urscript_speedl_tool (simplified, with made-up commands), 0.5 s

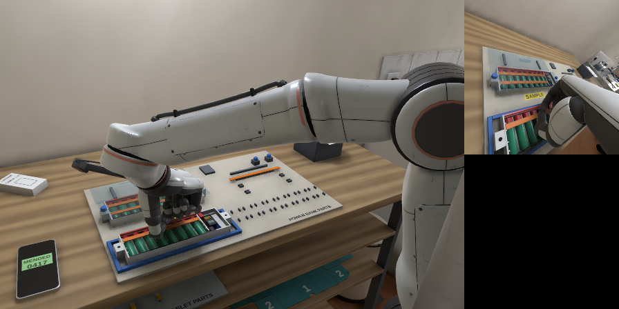R -125 509 640, 0 100 0, 27 0 96, 0, tips 24 57 154, 27 74 156, 9 62 98, -14 58 87, -30 57 79. Base. Camera 1360, 2 45 89, 100 -4 0

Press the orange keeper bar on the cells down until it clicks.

speedl(in_tool([0.000, -0.002, 0.024, 0.00, 0.00, 0.00]), a=5)
rq_move(254)
set_thumb([0.003, 0.011, -0.004])
set_index([0.003, -0.010, -0.006])
set_middle([0.000, 0.000, 0.000])
set_ring([0.000, 0.002, -0.002])
set_little([0.000, 0.000, 0.000])
set_base([0.000, 0.000, 0.000])
